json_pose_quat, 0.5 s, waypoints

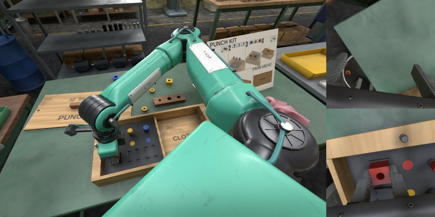R 365 -68 857, -3 11 -99, 86 -50 -8, 30. L 519 206 978, -1 0 -100, 40 -92 0, 110. Base. Head -44 49. Camera 112 -53 1326, 48 -45 -75, -69 -73 0
{"right": {"position": [0.365, -0.068, 0.857], "rotation": [0.055, -0.865, -0.499, -0.012], "gripper": 0.030}, "left": {"position": [0.519, 0.206, 0.978], "rotation": [0.000, -0.979, -0.204, 0.003], "gripper": 0.110}, "base": [0.000, 0.000, 0.000], "head": [-0.759, 0.851]}

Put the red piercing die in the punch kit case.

{"right": {"position": [0.365, -0.068, 0.852], "rotation": [0.013, -0.866, -0.500, -0.001], "gripper": 0.020}, "left": {"position": [0.518, 0.206, 0.978], "rotation": [0.001, -0.979, -0.204, 0.003]}, "head": [-0.757, 0.850]}
